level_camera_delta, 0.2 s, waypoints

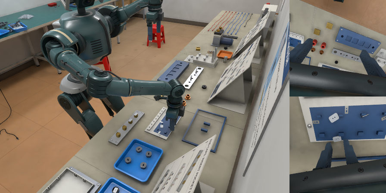R 108 688 685, 0 100 0, 33 0 94, 27. L 40 403 1092, 0 100 0, 39 0 92, 110. Base. Camera 725, -2 60 80, 100 3 0

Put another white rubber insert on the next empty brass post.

R500504500500501500500 L500500500
